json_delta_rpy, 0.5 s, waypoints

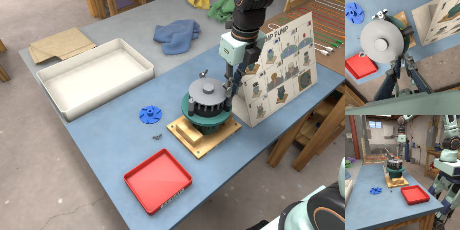R 435 -107 228, 1 0 -100, -2 -100 0, 13. Base. Camera 65 292 724, 57 -30 -76, -50 -87 -3

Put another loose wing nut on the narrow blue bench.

{"arm": {"position": {"x": -0.6, "y": 0.8, "z": 18.8}, "grip": 0.06}}
